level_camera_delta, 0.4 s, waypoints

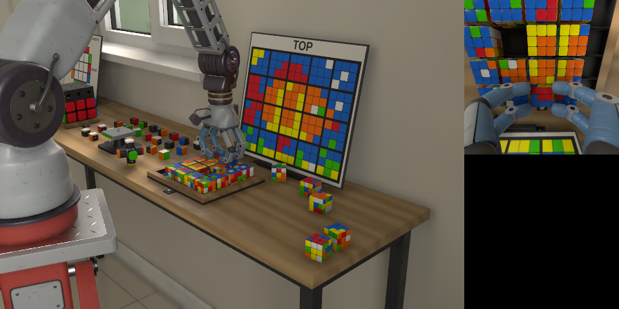R -35 467 1246, 0 100 1, -67 -1 74, 29, tips 18 -22 130, 18 22 130, -18 22 130, -18 -22 131. Base. Camera 1286, -1 34 94, 100 2 0

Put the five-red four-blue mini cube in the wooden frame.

R500500500500500500506t500497500i500502500m500502500r500498500
